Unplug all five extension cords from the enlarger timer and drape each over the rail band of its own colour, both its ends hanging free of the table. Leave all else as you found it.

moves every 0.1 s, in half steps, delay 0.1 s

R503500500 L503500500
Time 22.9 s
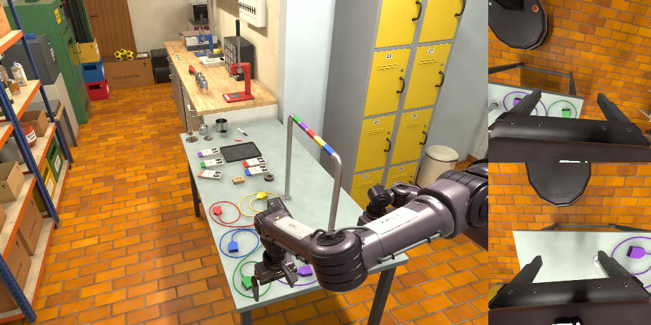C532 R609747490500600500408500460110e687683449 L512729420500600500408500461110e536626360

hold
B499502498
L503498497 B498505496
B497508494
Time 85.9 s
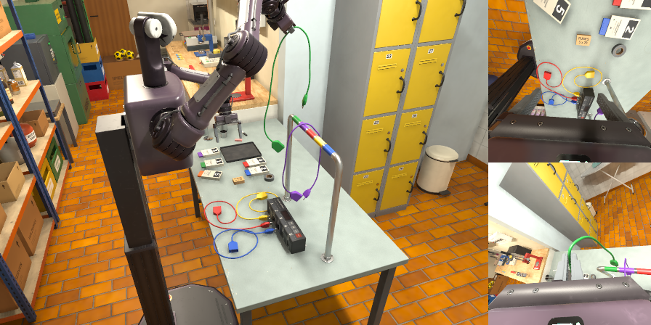C532 R540567584547555569546551428005e494558469 L470707631511593465595500531110e394616640

R589540526498502499500e514528550
R571566520496502502500e520532541
R549590514493500505500
R527604505491500508500
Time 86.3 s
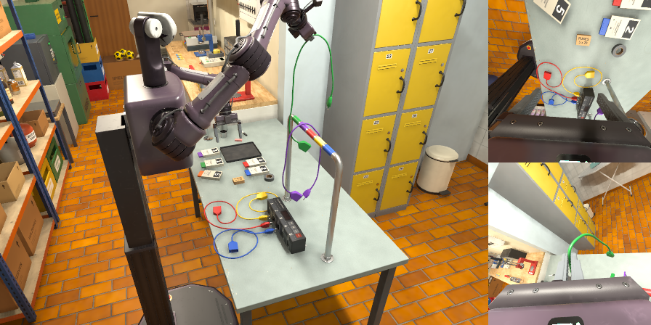C532 R559579590547557567545549426005e497564479 L470707631511593465595500531110e394616640

R513608501489500509500
R507610498489498509500
R507610498489498509500
R508610499488500511500
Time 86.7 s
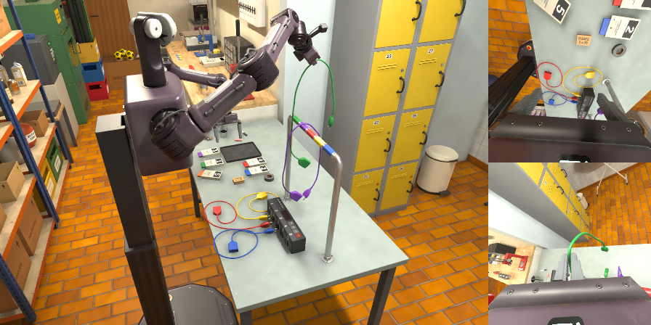C532 R562603591542566563543546422005e503573481 L470707631511593465595500531110e394616640

R507610501488500511500
R508608499489500509500
R507608498489498509500
R507608498489498509500
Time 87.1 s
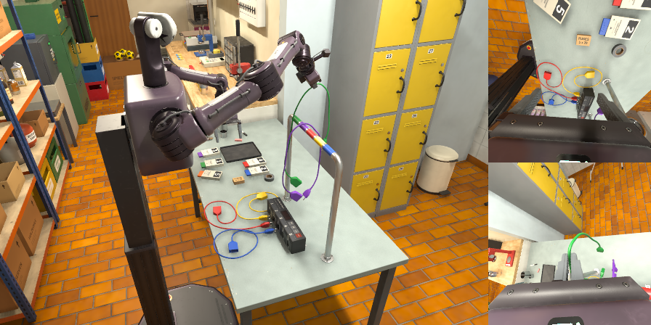C532 R565628592536574556539542418005e506582485 L470707631511593465595500531110e394616640

R508608499489500509500
R506598500489500509500
R506586500491500508500
R504564498493500505500
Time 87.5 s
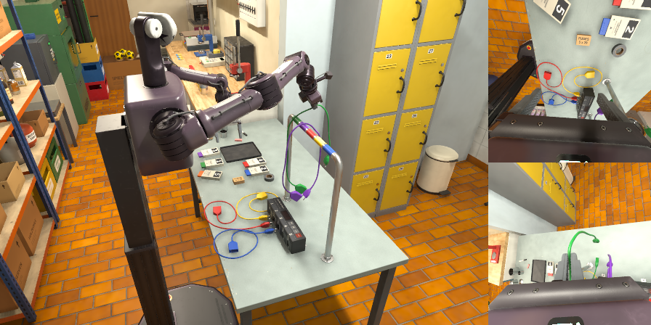C532 R567651593530582550537538415005e507593493 L470707631511593465595500531110e394616640

R501544496496500502525
R500524494
R500508497500500500500
R500500497
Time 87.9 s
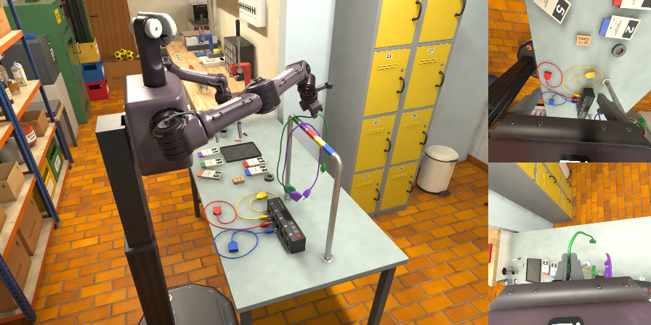C532 R567659593528583547536537414005e506598497 L470707631511593465595500531110e394616640

hold
hold
hold
hold
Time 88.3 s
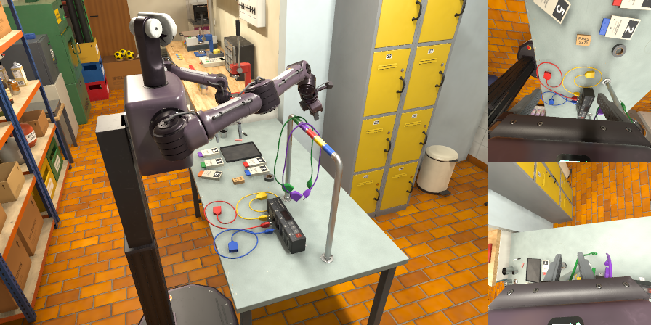C532 R568659593528584547536537414030e506598497 L470707631511593465595500531110e394616640

hold
hold
R497498495
hold
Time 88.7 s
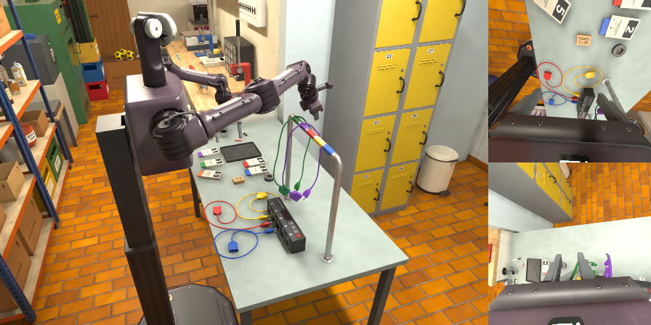C532 R568659593528583547536537414030e506598497 L470707631511593465595500531110e394616640

hold
hold
R494484495500498503503
R488464492502498504509
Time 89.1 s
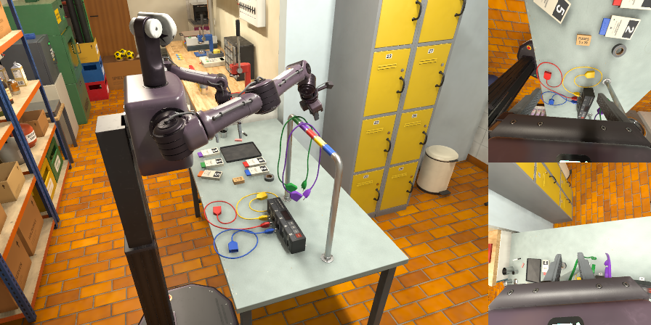C532 R567659593528584547536537414030e506598497 L470707631511593465595500531110e394616640

R482442487502498507500
R473432479501498508531e496456483
R462444456501498511500
R449466434502496513532
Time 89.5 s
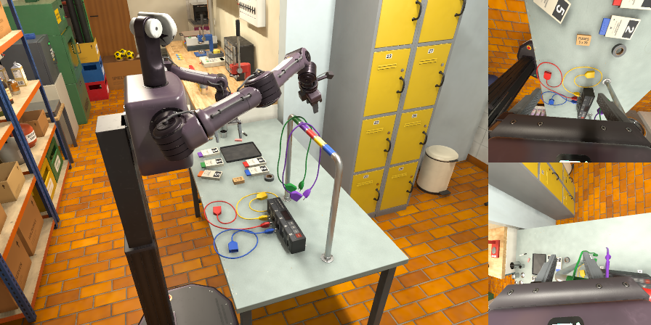C532 R563646590522584549536539415058e506591494 L470707631511593465595500531110e394616640

R445484420502496513500
R447496416502496513527
R447500421501496511500
R450502429501496511513
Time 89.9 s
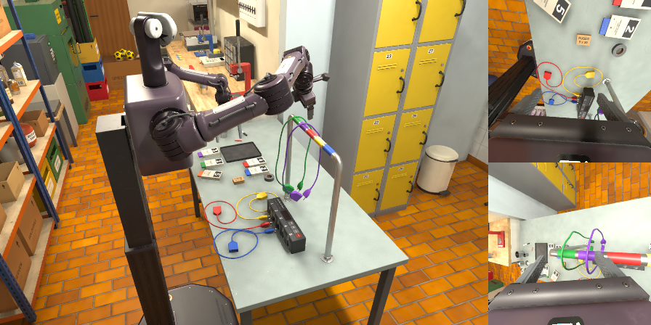C532 R551643573513585551534544417102e513587471 L470707631511593465595500531110e394616640

R460502446501498508500
R472502462500498506500
R486502480
hold
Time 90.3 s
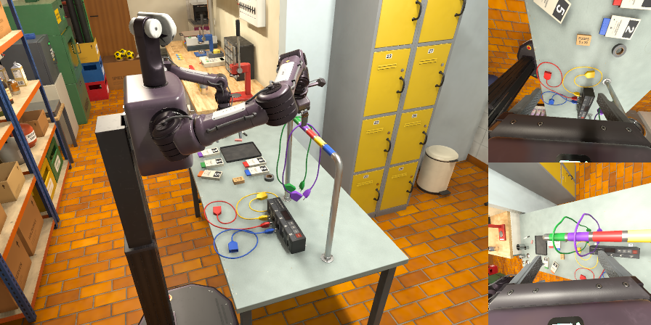C532 R544643563508585551533546418110e514588457 L470707631511593465595500531110e394616640

hold
hold
hold
hold
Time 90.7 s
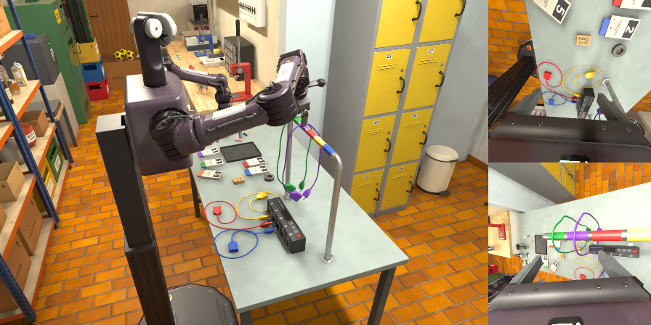C532 R544643563508586551533546418110e514588457 L470707631511593465595500531110e394616640

R481508486498494499496
R459516474497488495487
R434526460497480492500e497502458
R415536449494472489476e494500449
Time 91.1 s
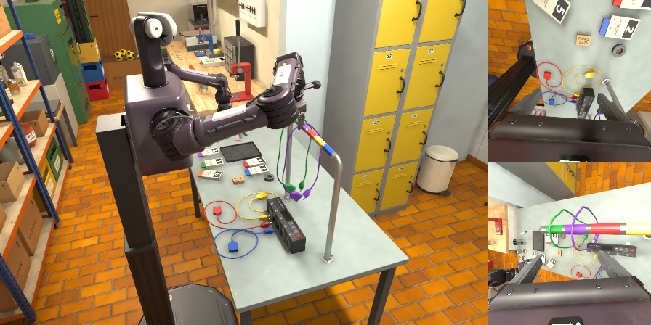C532 R538645560507586550540544419110e514589454 L470707631511593465595500531110e394616640

R401542440492466488500
R397550438492462488478
R400564441489460488500
R406578444488460487489
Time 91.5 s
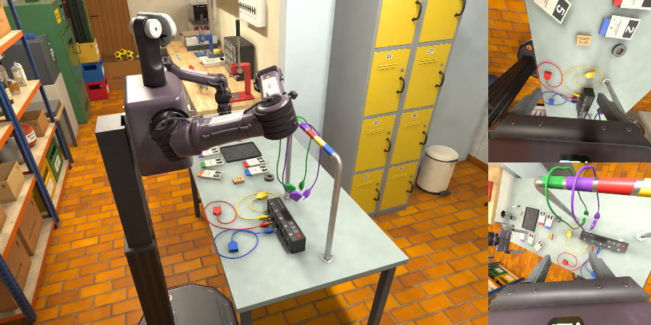C532 R516656547502589546564534431074e513590442 L469707631511593465595500531110e394616640

R417592449488458487500
R429602453486458488489e509524502
R442610460486460488500e511526521
R451618465485460490489e516538533
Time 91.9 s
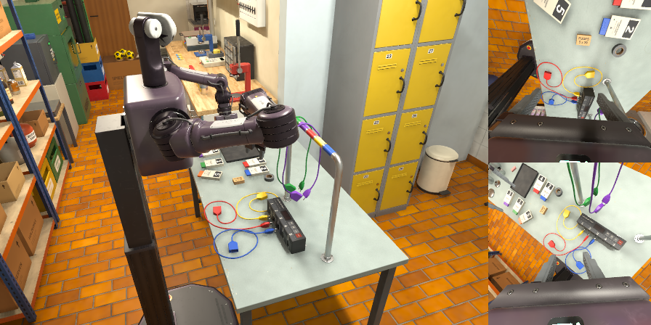C532 R498680536498593536587519455052e514597441 L470707631511593465595500531110e394616640

R457622467487460491500e516546536
R458620469487460491490e514548544
R455618466487460491500e512552550
R453618466488462492500e509556548
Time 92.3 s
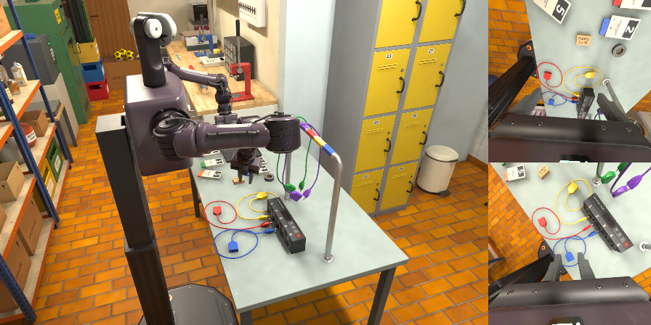C532 R489704530495597526597510480030e517605448 L470707631511593465595500531110e394616640

R450616466489462491500e503562551
R445616465489460491500e501562557
R444614464489460491500e492568560
R443610465489460491497e484588545
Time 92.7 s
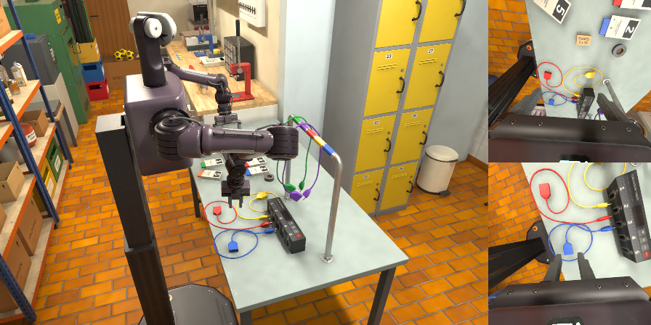C532 R478730523495599515599503510030e518618460 L470707631511593465595500531110e394616640

R440608466488460492500e473610524
R438608464488462492500e461618511
R441600467490464494500e456606504
R447588469491468495500e454590497
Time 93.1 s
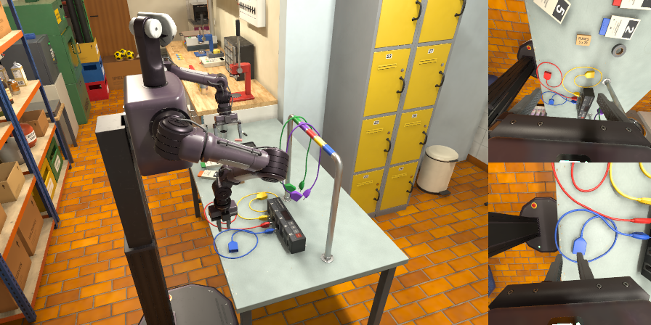C532 R465755516498600505592500539027e512641467 L470707631511593465595500531110e394616640

R462566477494476495500e460568491
R476544484495484496500e471546490
R488522492498492499500e484522494
R495506496
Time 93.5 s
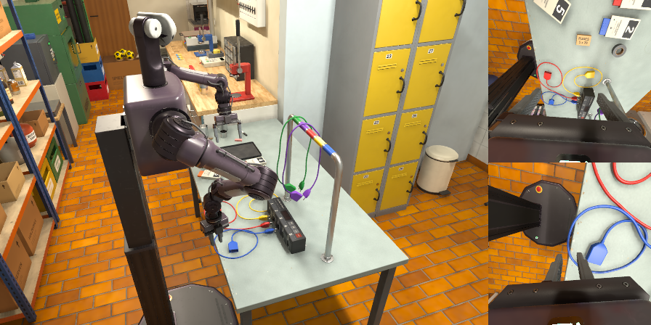C532 R457768511500600500584500554027e504657466 L469707631511593465595500531110e394616640

R500500497500500500500
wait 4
R498502499
hold
hold
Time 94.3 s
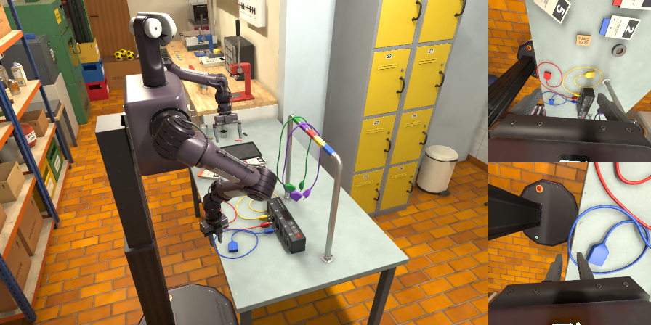C532 R457768512500600500584500554027e503658466 L470707631511593465595500531110e394616640

hold
R501520496500496500500
R502540491500492500500e487518494
R499544492500494500500e482528481
R498540493500496500500e479528479
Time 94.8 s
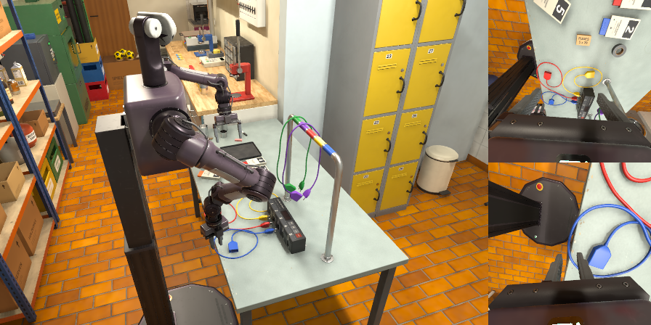C532 R457772511500600499582500557027e502660465 L470707631511593465595500531110e394616640

R500536494e479524481
R500530497e484516491
R498518499
R498506499
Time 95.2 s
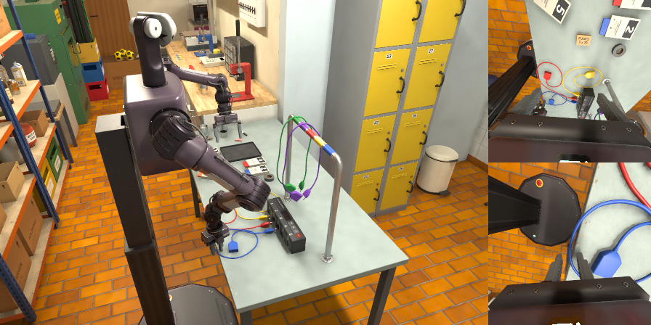C532 R457780510500600499581501558027e497665462 L470707631511593465595500531110e394616640

hold
R498500499502500501473
hold
hold
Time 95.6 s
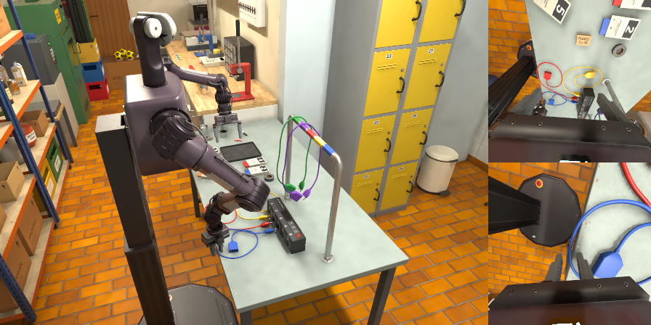C532 R457781510500600500581500558027e497665462 L470707631511593465595500531110e394616640

hold
hold
hold
hold
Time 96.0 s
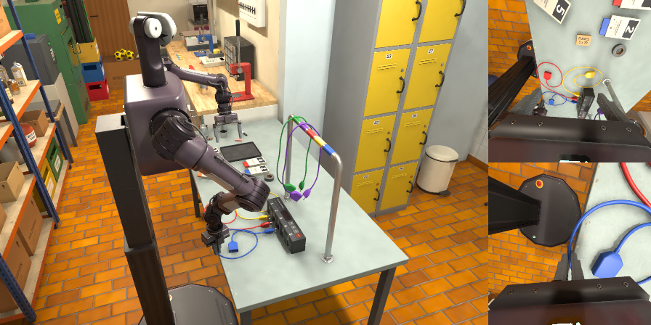C532 R457781510499600500581501558005e497665462 L470707631511593465595500531110e394616640

hold
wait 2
R498486496
R500468497
R503450500501502498500
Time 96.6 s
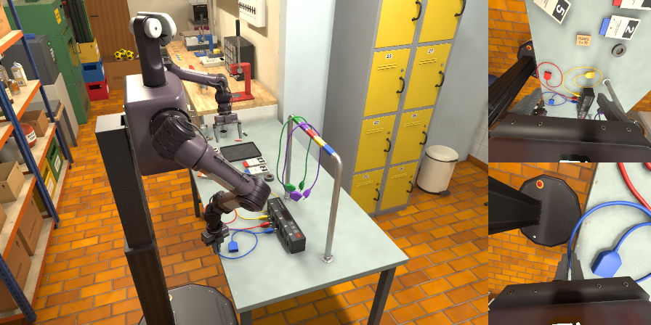C532 R457778510499600500581501558005e497665462 L470707631511593465595500531110e394616640

R509434505501504498500
R523420510504512501500
R536408516506520502500
R547400523507526504500
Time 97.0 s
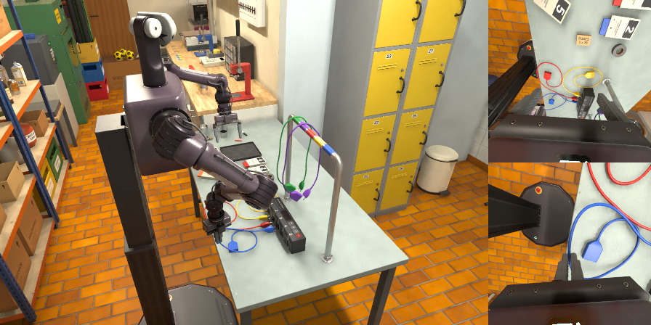C532 R461762512499600503585499553005e502659457 L470707631511593465595500531110e394616640

R553396528509530505500
R556394528508532507500
R554394526508532507500
R554394526510530506500
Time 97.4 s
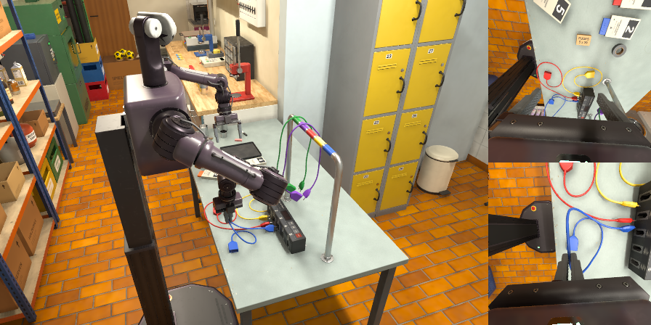C532 R473739518497599510595500532005e508649449 L470707631511593465595500531110e394616640

R553392525510530506500
R551390521510532506500e523432477
R549388517513532506500e519422472
R549386511514530505500e510424461
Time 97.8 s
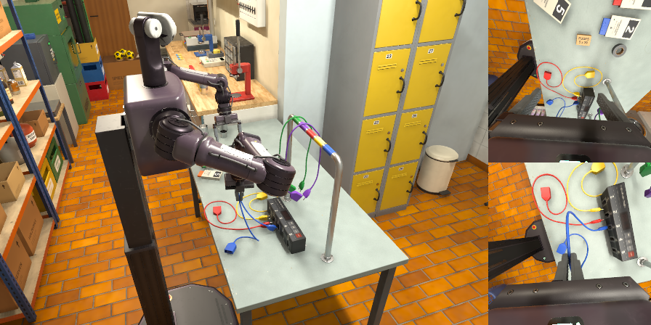C532 R485714523496598519600503508005e513636444 L470707631511593465595500531110e394616640

R547384507517530505500e500424455
R544384504520530504500e491432444
R541384499521530503500e482446436
R539382495523530504500e473458428
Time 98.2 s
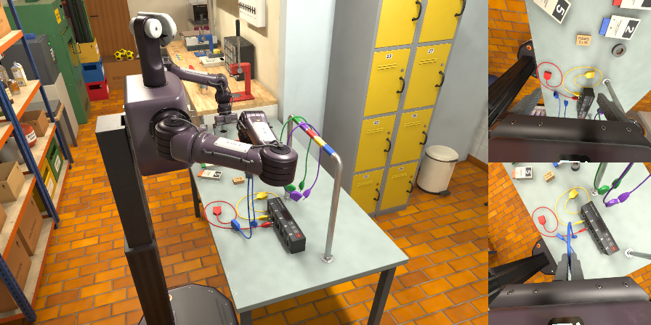C532 R496688525499594533599506485005e513620433 L470707631511593465595500531110e394616640

R539382492524530506500e467466431
R540380490526530504500e463470433
R539380489526528504500e461472442
R535382488524528506500e462472453
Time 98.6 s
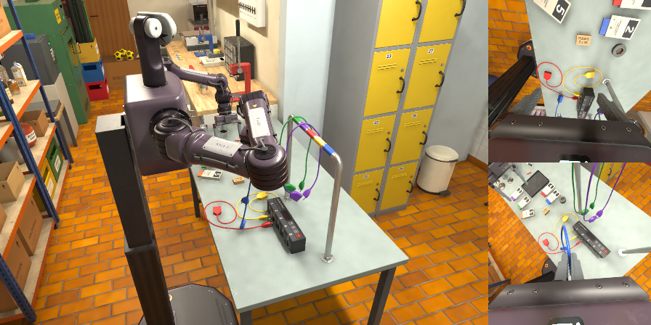C532 R505661523506586550592514465005e506611418 L470707631511593465595500531110e394615640

R536380486522528506500e468472461
R536380484519528506500e474472472
R534380482519528506500
R531380480517528505500 L498500499
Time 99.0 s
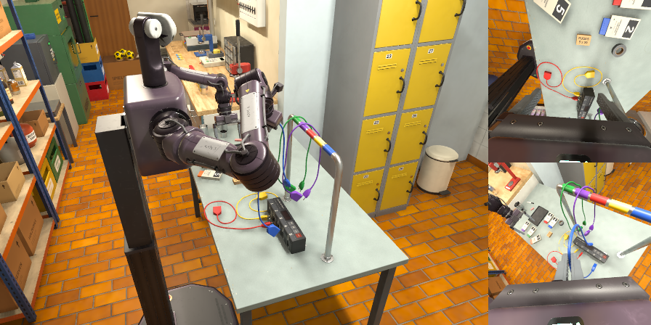C532 R513634520515578561582525448005e499605409 L470707631511593465595500531110e394616640

R531382477517528505500
R531382477516528503500e480454493
R530380475514526502500e470438489
R528378474516526503500e465436491
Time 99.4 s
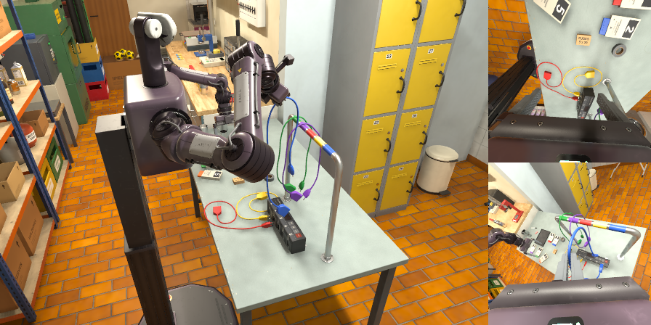C532 R521608516526571566568535436005e495597407 L470707631511593465595500531110e394616640

R528382474516526503500e469442496
R527388476516526503500e472446502
R524398479516522503500e470450503
R522414482514518502500e475460504
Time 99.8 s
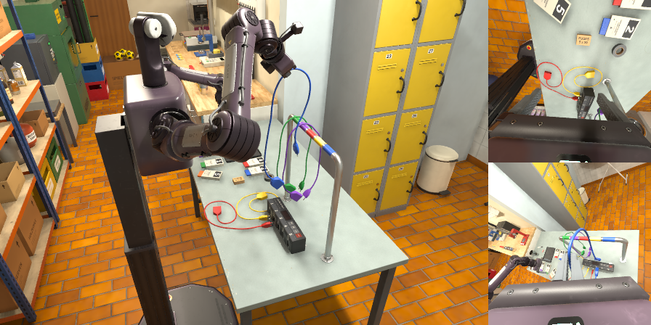C532 R527582510537563568554545429005e488584406 L470707631511593465595500531110e394616640

R516430485511516502500e486472507
R511448488508512499500
R508464491506506500500
R502484494
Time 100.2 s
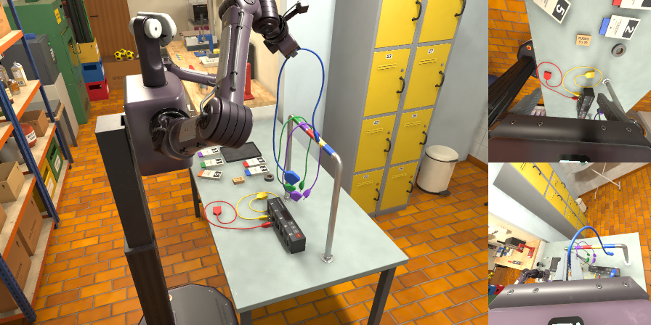C532 R531568508543558569546551428005e484577407 L470707631511593465595500531110e394616640

R500496497
hold
hold
hold
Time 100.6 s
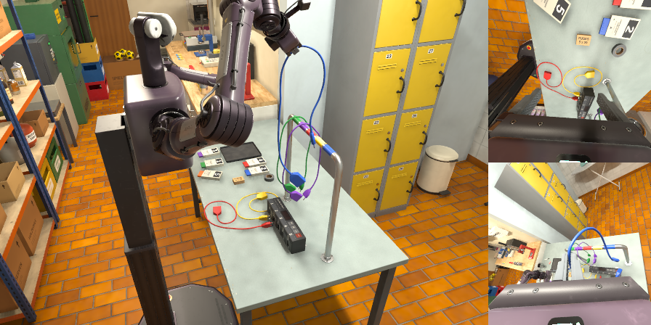C532 R531567507543558569545552428005e484576408 L470707631511593465595500531110e394616640

hold
R497500497
R494500498
hold
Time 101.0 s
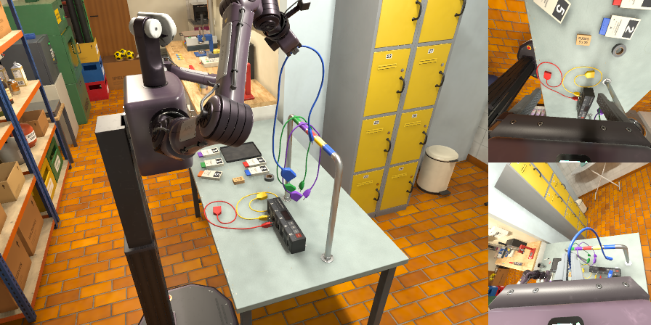C532 R531567507543558569545552428005e484576408 L470707631511593465595500531110e394616640

hold
hold
R516500503501502498500
R535500509
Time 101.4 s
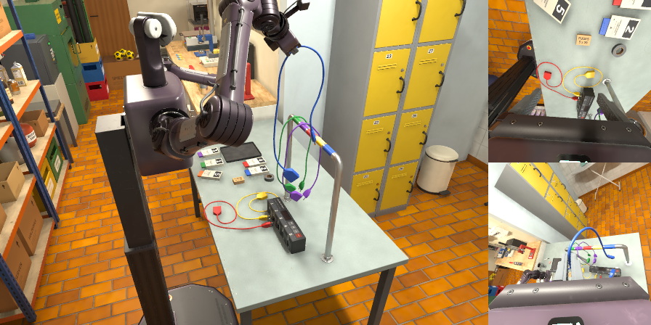C532 R531566508543558569545552428005e484576408 L470707631511593465595500531110e394616640

R555500516503500497500
R572500524
R587500529501502496500
R597500532502502494500e525484541
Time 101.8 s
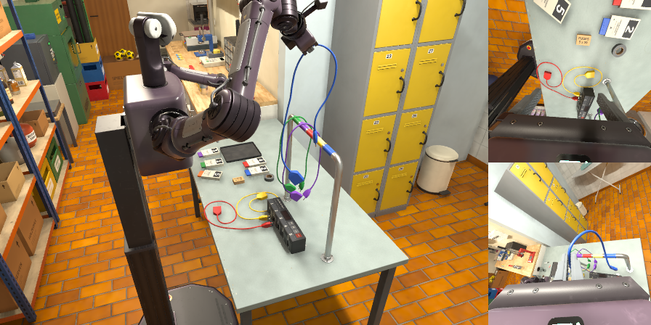C532 R546567512544557569546552428005e488575412 L470707631511593465595500531110e394616640

R601502533502502494500
R600506532502504494500
R594524530498504496500
R587546526494504498500
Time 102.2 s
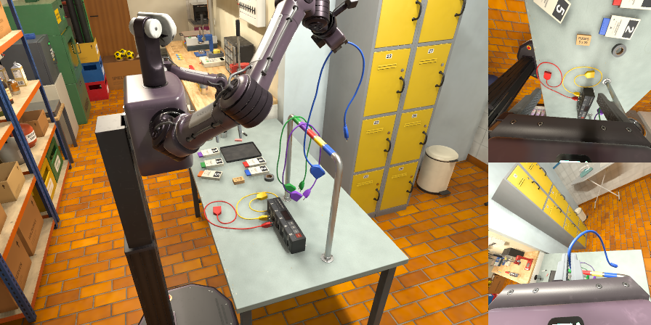C532 R568568520547555569546551427005e495572423 L470707631511593465595500531110e394616640

R567572521487504499500
R545594513485504502500
R524604506482504505500e517512517
R510608501479502506500
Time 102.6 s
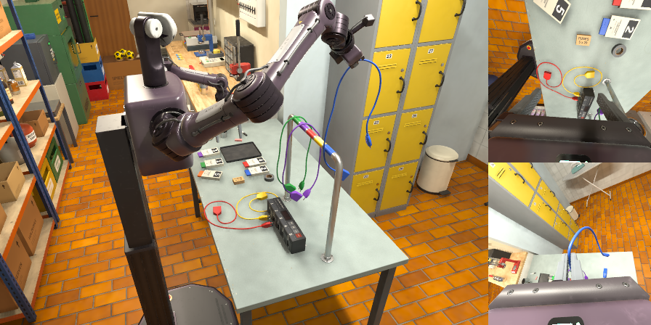C532 R582586524548563561543544421005e501573432 L470707631511593465595500531110e394616640

R506610500479502506500
R507612501479504508500
R509612502479504508500
R507610501478504507500
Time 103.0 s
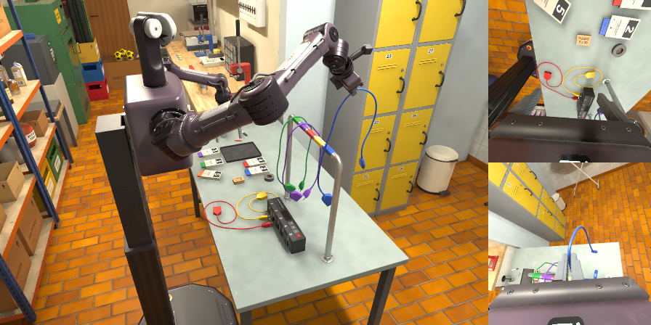C532 R585611525545574549539533414005e505577435 L470707631511593465595500531110e394616640

R506610500478504507500
R507610498479504506500e518514540
R508608499479504506500
R507606501481504507500
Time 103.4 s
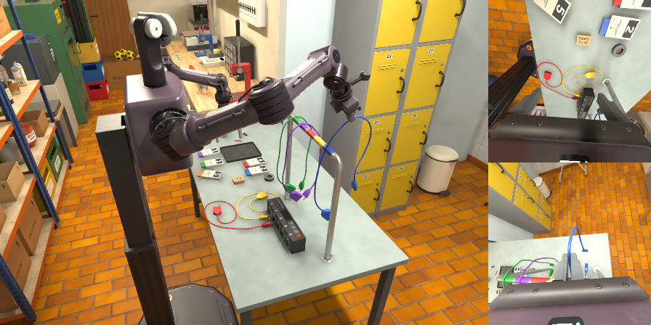C532 R587638525542585533535518408005e510582446 L470707631511593465595500531110e394616640

R507596501482502505500
R506582500485502505500
R503560500489502504500
R501540498493502502525
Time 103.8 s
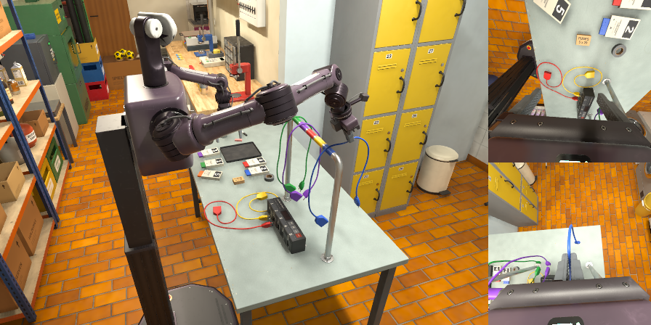C532 R589656526538590522533509406005e513586453 L470707631511593465595500531110e394616640

R500520497
R498506496498500499500
hold
hold
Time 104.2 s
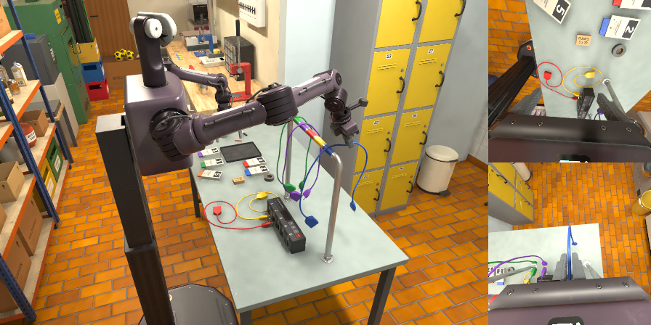C532 R589659526538590519532507406024e514588456 L470707631511593465595500531110e394616640

hold
hold
hold
hold
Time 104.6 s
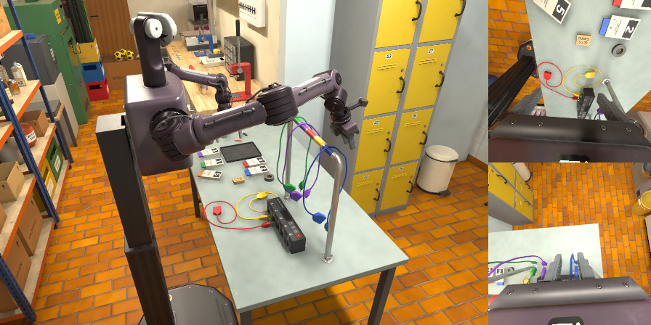C532 R589659526538590519532507406030e514588456 L470707631511593465595500531110e394616640

hold
hold
R500498497
hold
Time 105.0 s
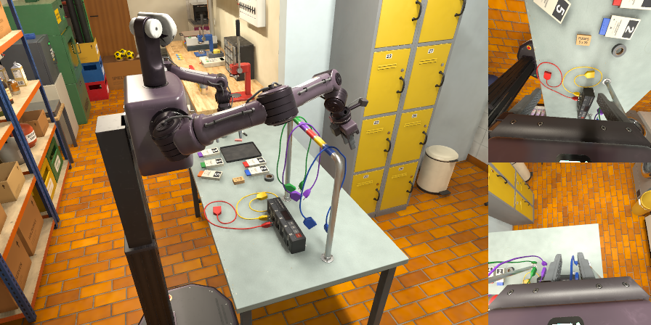C532 R589659526538590520532507406030e514588456 L470707631511593465595500531110e394616640

R497500497
hold
R497496497502500501503
R493480496505498504500
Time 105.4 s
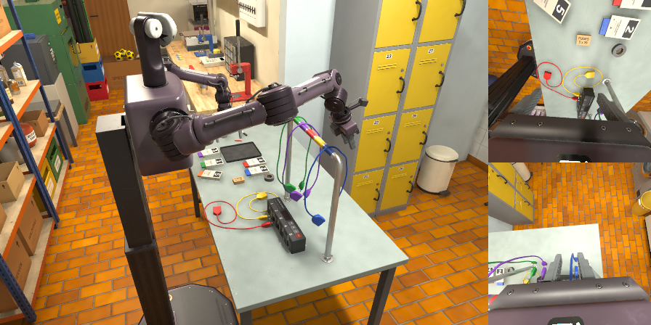C532 R589659526538590520532507406030e514588456 L470707631511593465595500531110e394616640

R488462495509498508510
R478440489515496513500
R464428484520494517540
R438446477521494521533
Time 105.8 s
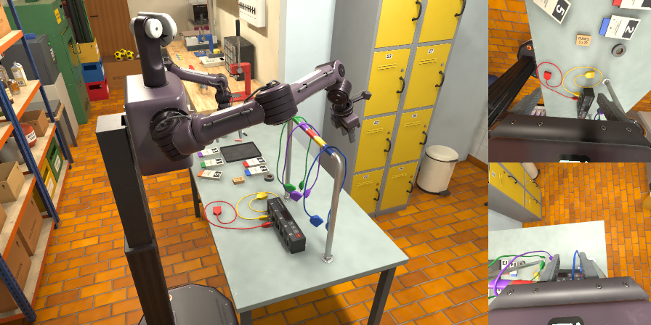C532 R586649525530591529534518408045e513586452 L470707631511593465595500531110e394616640

R415472470523492523540
R407490466524492521531e478518401
R410498466521494519529
R427500473515496516500
